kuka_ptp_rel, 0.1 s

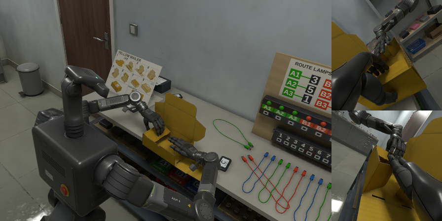R joints 46 40 -44 79 122 -63 -70, 500 -118 859, -2 58 -82, 19 80 56, 29, tips 50 105 75, 27 144 97, 4 154 102, -17 142 101, -39 120 89. L joints 66 34 -59 77 116 -67 -65, 519 63 909, -1 -38 -92, 3 92 -38, 57, tips 15 -10 124, 21 -83 125, 4 -82 125, -13 -82 122, -27 -84 109. Torso joints 263. Base. Camera -365 -675 1805, 67 51 -54, 64 -77 7

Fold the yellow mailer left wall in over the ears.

R: GRIP(28.8)
R: SET_thumb({thumb_x -2.1, thumb_y 0.8, thumb_z -0.1})
R: SET_little({little_x 0.2, little_y 0.4, little_z -1.1})
L: PTP_REL {A1 1.26, A2 -0.33, A3 -1.41, A4 0.25, A5 -2.12, A6 -0.57, A7 1.79}
L: GRIP(46.0)
